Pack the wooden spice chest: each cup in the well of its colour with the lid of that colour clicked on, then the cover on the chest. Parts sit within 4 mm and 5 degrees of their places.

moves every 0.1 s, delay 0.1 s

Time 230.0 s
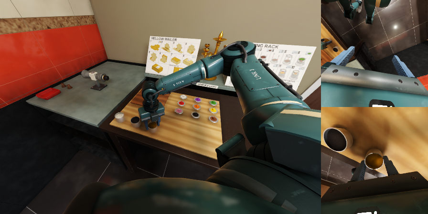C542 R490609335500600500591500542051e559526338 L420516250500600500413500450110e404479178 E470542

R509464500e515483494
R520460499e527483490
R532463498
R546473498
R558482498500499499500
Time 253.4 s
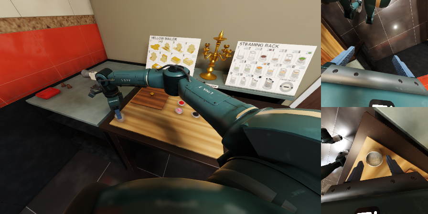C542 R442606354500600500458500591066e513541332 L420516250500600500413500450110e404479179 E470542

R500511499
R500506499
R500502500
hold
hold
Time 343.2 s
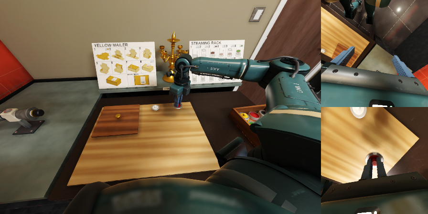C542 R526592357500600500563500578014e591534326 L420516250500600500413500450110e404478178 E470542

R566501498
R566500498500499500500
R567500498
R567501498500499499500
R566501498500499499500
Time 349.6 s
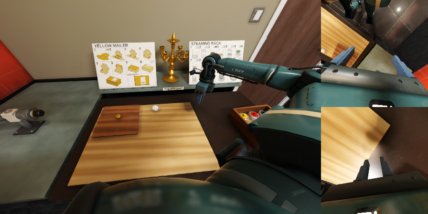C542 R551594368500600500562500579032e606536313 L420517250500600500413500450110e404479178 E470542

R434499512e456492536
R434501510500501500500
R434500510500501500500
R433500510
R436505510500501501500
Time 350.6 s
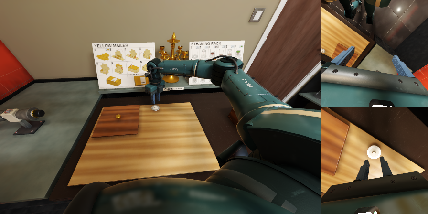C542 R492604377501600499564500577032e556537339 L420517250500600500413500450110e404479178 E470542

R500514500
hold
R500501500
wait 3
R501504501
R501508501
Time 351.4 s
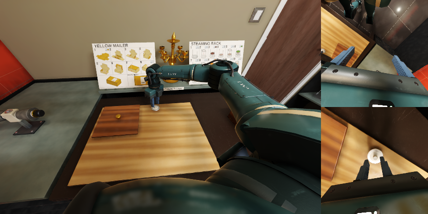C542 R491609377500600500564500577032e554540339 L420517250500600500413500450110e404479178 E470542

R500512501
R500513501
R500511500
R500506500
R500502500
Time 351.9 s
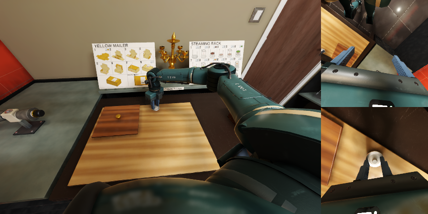C542 R491614377500600500564500577032e553542339 L420517250500600500413500450110e404479178 E470542

hold
hold
hold
R500500501500500500468
hold
R500500500
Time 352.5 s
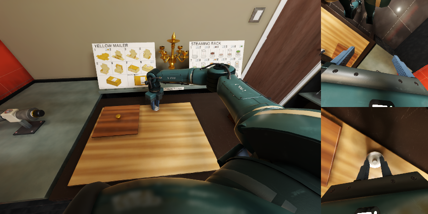C542 R491615378500600500564500577026e553543339 L420517250500600500413500450110e404479178 E470542

hold
hold
hold
R500495500
R500487500e500490501
R503475499
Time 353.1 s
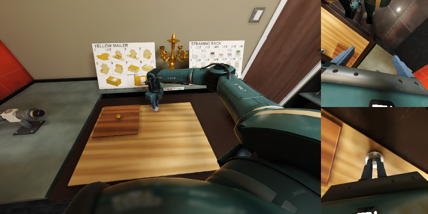C542 R491614378500600500564500577014e553542339 L420517250500600500413500450110e404479178 E470542

R509463497
R520458494
R533461491
R548472487499499500500
R559484484
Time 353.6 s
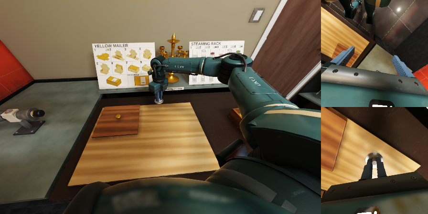C542 R499597375500600500564500577014e564534338 L420517250500600500413500450110e404479178 E470542

R566493482500499500500
R568498482
R568500482499499499500
R568501482499498499500
R568501482
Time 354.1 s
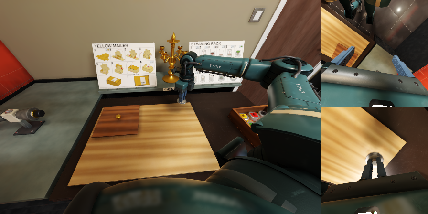C542 R533592367500600500563500578014e595534323 L420517250500600500413500450110e404479178 E470542

R569500481500499500500
R568500481
R568501481500499499500e529510450
R568501482e524512451
R568501482499499500500e519511454
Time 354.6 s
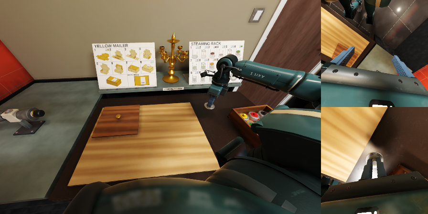C542 R569592357500600500561500579014e616538298 L420517250500600500413500450110e404479178 E470542

R568500481499499500500e515508455
R568500481e511508458
R567500481500499499500e507508464
R567500482
R565501482500498500500
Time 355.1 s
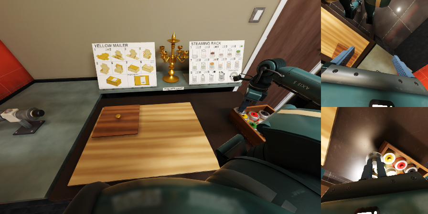C542 R605592347500600500560500580014e623543275 L420517250500600500413500450110e404479178 E470542

R562503483
R551508486e501502487
R536517490e500505492
R520522495
R508522498
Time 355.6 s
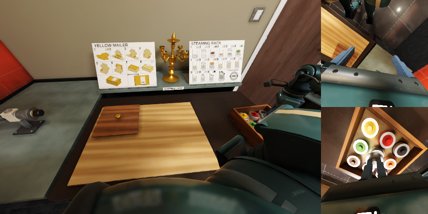C542 R634595339499600499558501581014e624544265 L420517250500600500413500450110e404479178 E470542

R501517500
R500508500
hold
hold
hold
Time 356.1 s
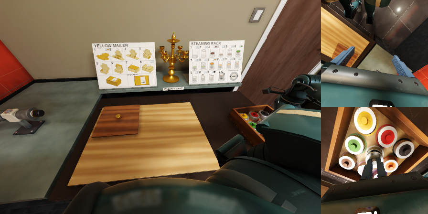C542 R636602339500600500558500581014e624545265 L420517250500600500413500450110e404479178 E470542

hold
R499502501
R498505502
R498508502
R499511501
R500513500
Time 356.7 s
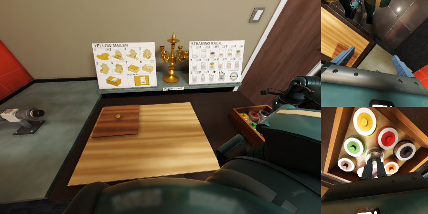C542 R635605339500600500558501581014e624545265 L420517250500600500413500450110e404479178 E470542

R500514500e499506499
R500515500
R501519499
R501517499
R501516499
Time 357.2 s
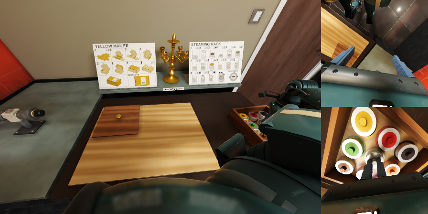C542 R636608340500600501558499581014e625546267 L421518250500600501413501450110e405479179 E470542

R501510499
R501504499
R501502499
hold
hold
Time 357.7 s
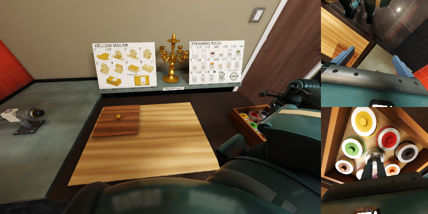C542 R635607340500600500558500581014e624546266 L420517250500600500413500450110e404479178 E470542

hold
R500500500500500500500
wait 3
R500500500500500500518
hold
hold
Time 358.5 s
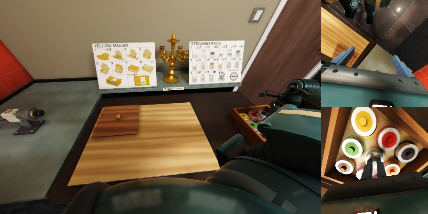C542 R635607340500600500558500581016e624546265 L420517250500600500413500450110e404479178 E470542

hold
hold
hold
R500498500
R500491500
R499482500
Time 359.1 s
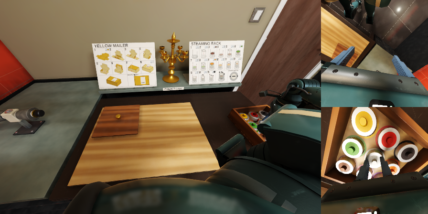C542 R635607340500600500558500581032e624546265 L420517250500600500413500450110e404479178 E470542

R494474500
R484472501e500499499
R468478502
R453486504
R440494505499501500500e500499508
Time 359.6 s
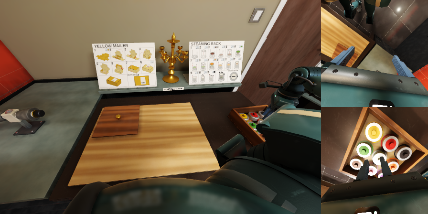C542 R626595340500600500558500581032e624545265 L420517250500600500413500450110e404479178 E470542

R433499506e499501516
R431500506e498499522
R431500506e497496527
R431500506500501500500e495496533
R430500506
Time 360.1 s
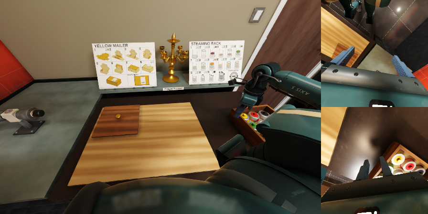C542 R590594343501600500559500581032e624543274 L420517250500600500413500450110e404479178 E470542

R430500506500501501500
R431501506
R431500506500501501500
R431500506
R430499506
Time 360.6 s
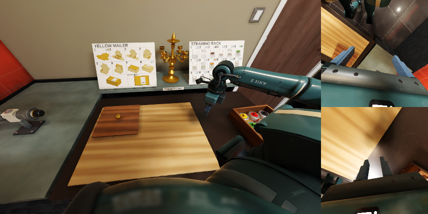C542 R554594345500600499560500580032e616538298 L420517250500600500413500450110e404479178 E470542

R431500506500501501500
R431500505e452489548
R431500505500501500500
R430498506501501500500
R431499505
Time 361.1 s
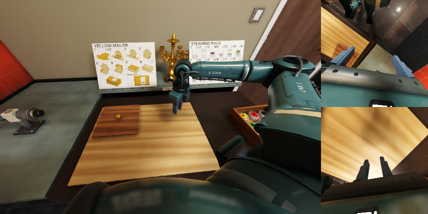C542 R517594348501600499562500579032e592533325 L420517250500600500413500450110e404479178 E470542

R431500505500501501500
R430500505e436495521
R431500505
R431499505
R431500506500501501500
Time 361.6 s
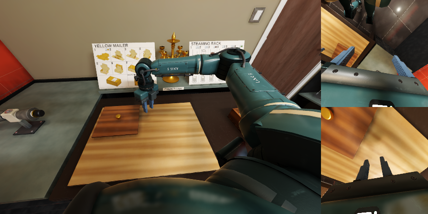C542 R481594350501600499563500578032e558530339 L420517250500600500413500450110e404479178 E470542

R432501506
R433503505
R438508505501501500500
R450517505
R465523504
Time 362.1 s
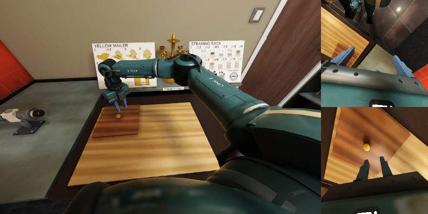C542 R446596353501600499564500577032e522533335 L420517250500600500413500450110e404479178 E470542

R482523504
R494518503
R499510502
hold
hold
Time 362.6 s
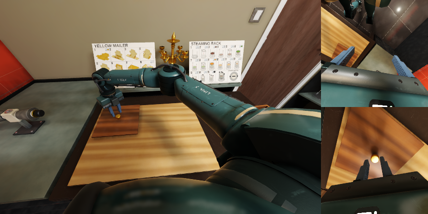C542 R439605354500600500564500577032e509539330 L420517250500600500413500450110e404479178 E470542

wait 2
R501505501500499500515
R501511501500498500500
R501517501
R501518500500499500500
R501514500
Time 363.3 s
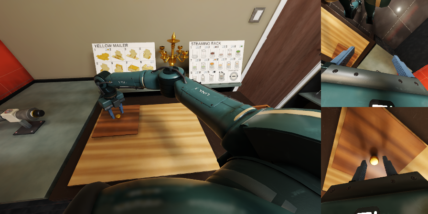C542 R439609354500600500563500578047e509542330 L420517250500600500413500450110e404479178 E470542

R500508500
R500503500
R500501500
hold
hold
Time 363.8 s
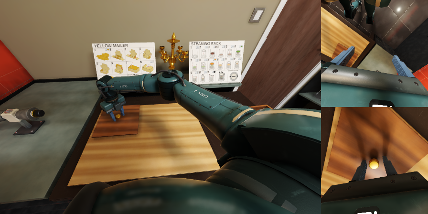C542 R439613354500600500562500578047e509544329 L420517250500600500413500450110e404479178 E470542

R500500500500500500467
hold
hold
hold
hold
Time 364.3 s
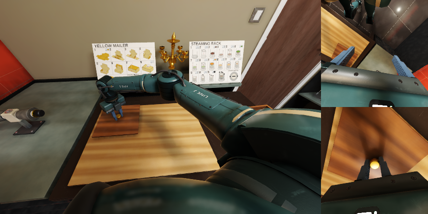C542 R439613354500600500562500578027e509544329 L420517250500600500413500450110e404479178 E470542

hold
R500499501
R500492501
R501482500
R504466499
R511454498
R523454498
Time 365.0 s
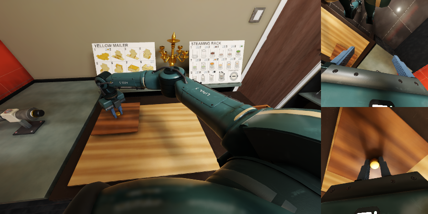C542 R440606354501600500563500578027e511540330 L420517250500600500413500450110e404479178 E470542

R537461497500499501500
R552473496
R562483495e566485513
R568493495
R570497495
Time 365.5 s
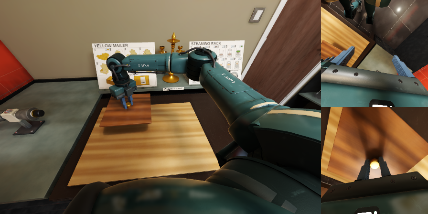C542 R462589352499600500562500579027e536529338 L420517250500600500413500450110e404479178 E470542

R569499494499499499500
R569499494
R570499494500499499500
R570499495
R570500495
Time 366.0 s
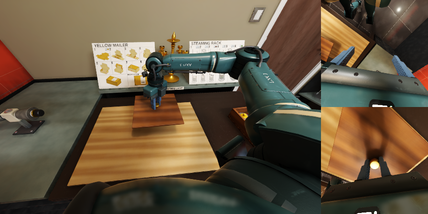C542 R498588350500600500561500579027e572529335 L420517250500600500413500450110e404478178 E470542

R570500495
R570499494
R570499494500499500500
R570499494
R570500494
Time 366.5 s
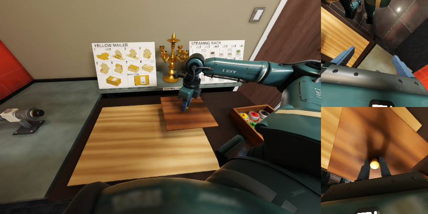C542 R534589347499600500560500580027e603534315 L420517250500600500413500450110e404478178 E470542

R570500494
R570499494e527512446
R570499494500499499500e521513449
R570499494e515513453
R570499494e510511459
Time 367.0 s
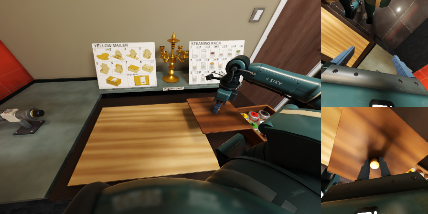C542 R570589344499600500559500581027e620541287 L420517250500600500413500450110e404479178 E470542

R570499494e507507463
R570499494e504507470
R570499494500500499500
R569499495
R567499494500499499500e501498489
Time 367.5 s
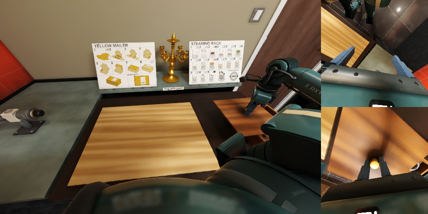C542 R607589341499600500559500581027e624545269 L420517250500600500413500450110e404479178 E470542

R559501495e500502494
R547504496
R530509498
R515511500
R505507501
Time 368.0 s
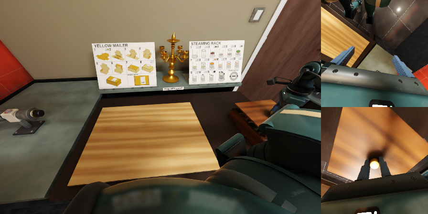C542 R634592339500600500558500581027e624545265 L420517250500600500413500450110e404479178 E470542

R501502500
hold
hold
hold
R498500502
R497503503
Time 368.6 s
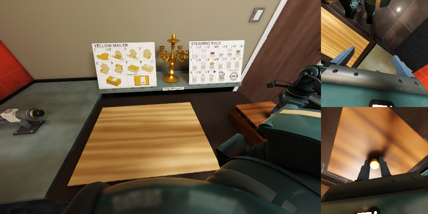C542 R635594339500600500558500581027e624545265 L420517250500600500413500450110e404479178 E470542

R498505502
R499506501
R500505500
R500504500
R500504500
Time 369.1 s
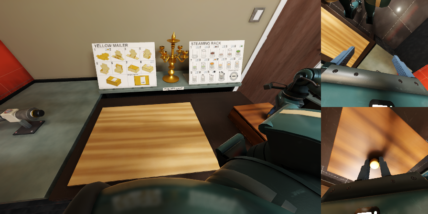C542 R635597340500600500558500581027e624545265 L420517250500600500413500450110e404479178 E470542

R500503500
R500501500
R500500499500500500500
hold
hold
R500499500
hold
hold
hold
R500498500
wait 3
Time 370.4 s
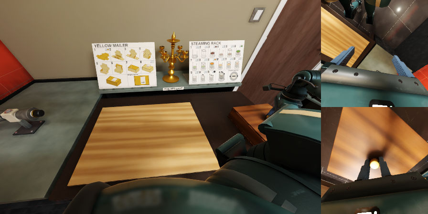C542 R635599340500600500558500581027e624545266 L420517250500600500413500450110e404479178 E470542

R500500500500500500519
hold
hold
hold
R500499500
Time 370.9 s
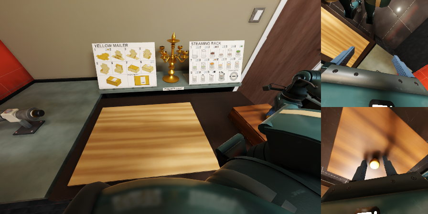C542 R635599340500600500558500581046e624545266 L420517250500600500413500450110e404479178 E470542

R499493500
R499484500
R499471500
R498459500
R492454502e501483507
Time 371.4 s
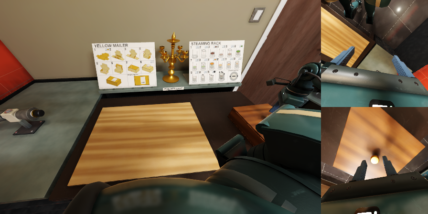C542 R635590340500600500558500581046e624544266 L420517250500600500413500450110e404479178 E470542

R484456505e501477507
R474466509e500474508 Le499500500
R470478510e499478509
R473490509e498483509
R481496507
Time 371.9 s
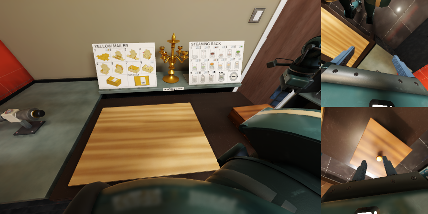C542 R623573344500600500558500581046e624534270 L420518250500600500413500450110e404479178 E470542

R490499503
hold
R500501500
hold
hold
